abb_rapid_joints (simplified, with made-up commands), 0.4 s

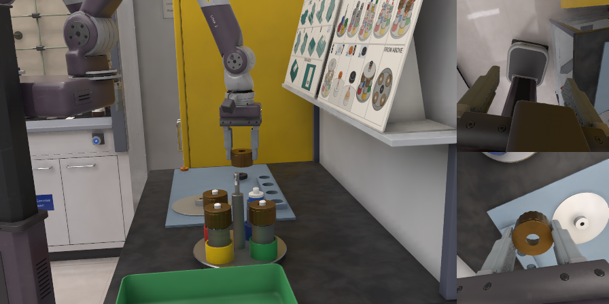R joints 90 32 36 90 2 23 -100, 64 -570 168, 1 1 -100, -14 99 1, 51. L joints -27 34 18 99 0 30 27, 413 4 231, 0 0 -100, 0 -100 0, 94. Torso joints 895. Base. Camera -1024 -873 442, 93 29 -23, 29 -96 -4
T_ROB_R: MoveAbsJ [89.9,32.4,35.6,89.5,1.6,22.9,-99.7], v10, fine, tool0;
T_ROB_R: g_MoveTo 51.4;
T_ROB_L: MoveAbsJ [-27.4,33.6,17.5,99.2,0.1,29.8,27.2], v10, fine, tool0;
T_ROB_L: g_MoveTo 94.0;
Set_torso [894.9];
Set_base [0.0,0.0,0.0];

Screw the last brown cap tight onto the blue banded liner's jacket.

T_ROB_R: MoveAbsJ [101.9,37.9,29.1,79.9,0.0,32.9,-146.0], v300, fine, tool0;
T_ROB_R: g_MoveTo 41.1;
T_ROB_L: MoveAbsJ [-27.4,33.6,17.6,99.3,0.1,29.7,27.3], v10, fine, tool0;
